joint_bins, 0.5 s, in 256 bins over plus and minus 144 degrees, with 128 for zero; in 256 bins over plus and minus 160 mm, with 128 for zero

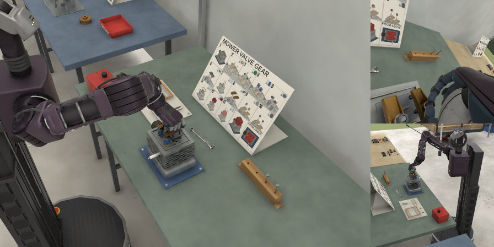R joints 123 24 -130 120 75 -78 133, 475 -113 187, 0 1 -100, 76 -65 0, 1, tips 14 29 90, 18 47 92, 5 38 53, -8 35 48, -18 35 43. Torso joints 652. Base. Camera 269 -965 1080, 20 68 -70, 96 -27 1

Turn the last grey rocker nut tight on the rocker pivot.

131 116 120 116 151 129 142 7 127 121 130 128 137 133 128 128 128 128 127 128 128 128 128 129 128 128 128
